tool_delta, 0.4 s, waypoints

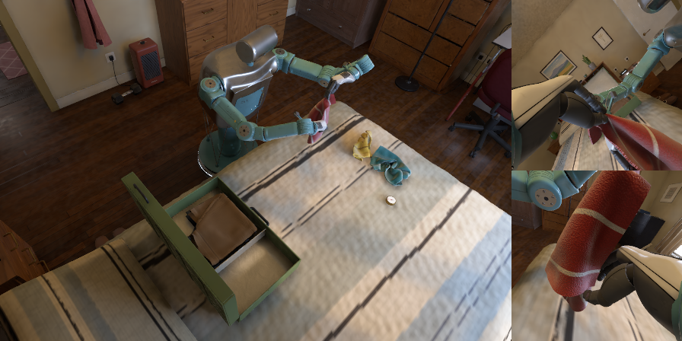R 391 1158 1176, 1 89 46, 94 -17 30, 33, tips 15 23 124, 21 71 125, 4 71 125. L 411 963 1213, -41 86 -30, 69 50 52, 0, tips 16 -34 126, 22 -48 125, 3 -48 124. Base. Camera 1409, 6 79 61, 100 -7 0

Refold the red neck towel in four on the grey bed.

R501500501500500500496t500503500i500498500m500497500 L500500500t501478492i498511495m501504498 B500500500
